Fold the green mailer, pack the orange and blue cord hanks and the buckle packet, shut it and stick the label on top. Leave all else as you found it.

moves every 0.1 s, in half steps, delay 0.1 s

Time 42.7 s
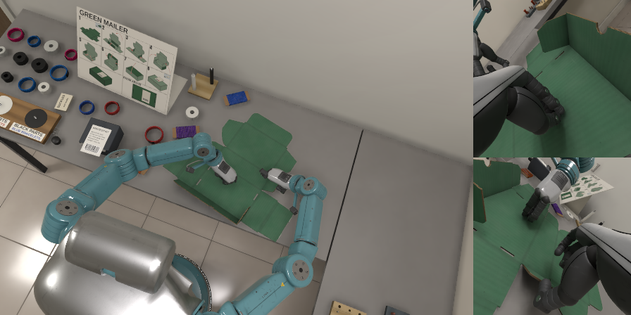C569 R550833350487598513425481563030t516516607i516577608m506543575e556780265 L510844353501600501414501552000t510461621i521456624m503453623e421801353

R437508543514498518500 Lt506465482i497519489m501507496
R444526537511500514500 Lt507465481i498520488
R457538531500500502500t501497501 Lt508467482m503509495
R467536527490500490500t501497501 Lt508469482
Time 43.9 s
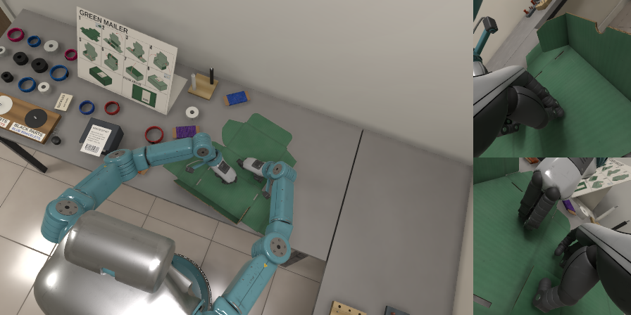C569 R533846362495600505423493564030t516516607i516577608m506543575e542783280 L509844353501600501414501552000t511453621i520459622m503452623e421802353

Rt499500500
R502500500
R507484496503500506500
R517464491506500509500
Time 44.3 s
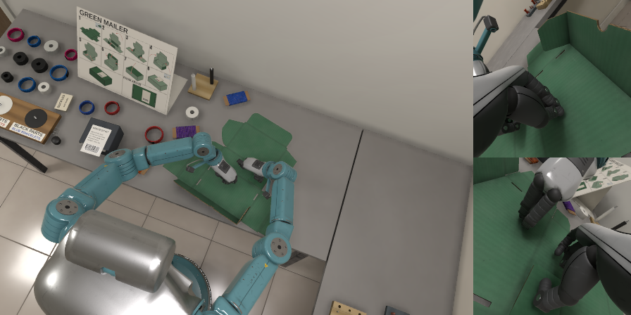C569 R533845362494600505423492564030t516516607i516577608m506543575e542783280 L510844354502600501414501551000t513453621i521458622m506451623e421801353

R531444482508500511500e550484462 Lm499512494
R541434471506500509500
R550436464503500504500
R553448457498500500500 Li498516490
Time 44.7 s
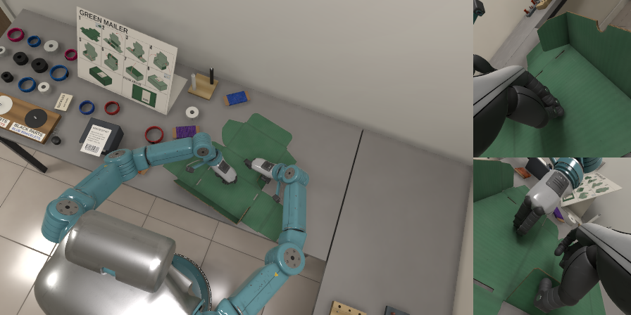C569 R541832356488599510424485563030t516516607i516577608m506543575e554779270 L510844354501600501414501552000t513452621i521458622m505451623e421802353

R554470443498500498500
R555492428
R555506418e542498422
R554510414
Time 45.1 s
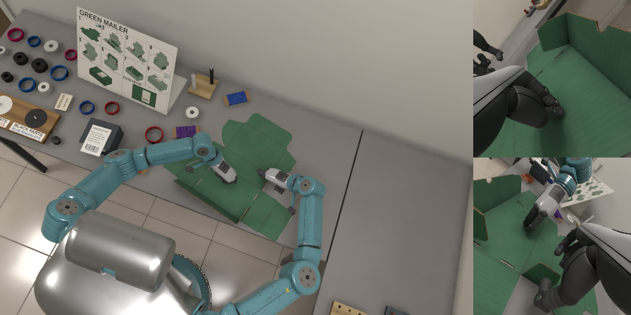C569 R550828344489599509424486563030t516516607i516577608m506543575e560778260 L509844354501600501414501552000t512452621i520458622m505451623e421802353

R547516409
R539524407
R529530407
R522534414
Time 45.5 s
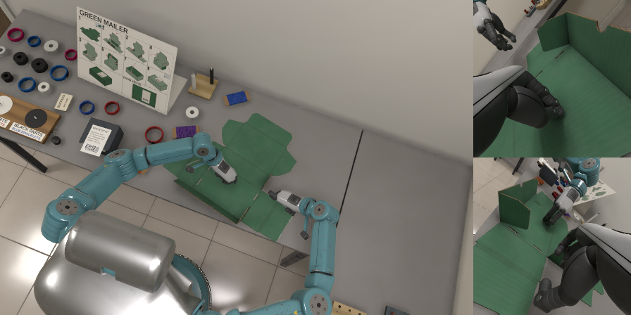C569 R559831325489599510424486563030t516516607i516577608m506543575e567778242 L509844354501600501414501552000t512452621i520458622m505451623e421802353

R516540434
R510546459
R505550483
R501548496e495512505
